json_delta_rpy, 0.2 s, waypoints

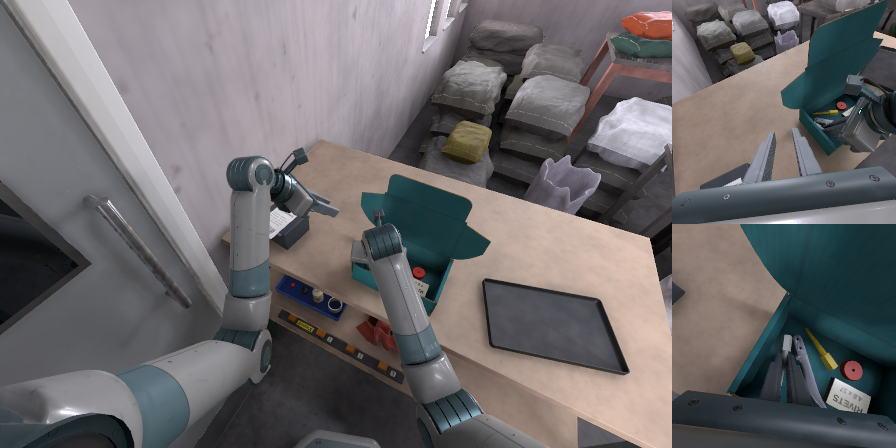R 620 -30 22, 41 -1 -91, -4 -100 0, 9. L 668 109 189, 46 -50 -73, -73 -68 0, 30. Base. Camera 133 12 739, 66 10 -75, 14 -99 0

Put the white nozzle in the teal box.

{"right": {"position": {"x": -0.4, "y": -0.7, "z": -0.8}, "grip": 0.05}, "left": {"position": {"x": 0.0, "y": 0.0, "z": 0.1}, "rotation": {"roll": 0.1, "pitch": 0.0, "yaw": 0.0}}, "base": {"forward": -0.1, "left": 0.0, "turn_left": 0.0}}
